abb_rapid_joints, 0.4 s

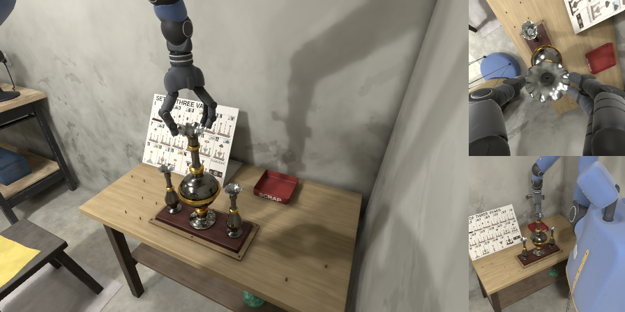R joints 13 141 -55 133 -35 17 -155, 277 -700 1145, -1 -1 -100, -9 -100 1, 79, tips 0 -51 177, 15 50 178, -15 52 178. Torso joints 807. Base. Camera -375 -378 1493, 67 -50 -54, -61 -79 -2
MoveAbsJ [13.5,141.1,-55.3,132.7,-35.2,17.1,-155.1], vmax, fine, tool0;
g_MoveTo 79.4;
Set_thumb [0.0,-51.1,176.6];
Set_index [15.2,49.7,178.1];
Set_middle [-15.2,51.9,178.0];
Set_torso [807.0];
Set_base [0.0,0.0,0.0];

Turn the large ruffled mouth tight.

MoveAbsJ [15.6,139.4,-54.8,132.1,-38.5,17.6,-109.9], vmax, fine, tool0;
g_MoveTo 64.4;
Set_thumb [0.0,-39.5,175.5];
Set_index [15.2,39.9,176.9];
Set_middle [-15.2,40.1,176.9];
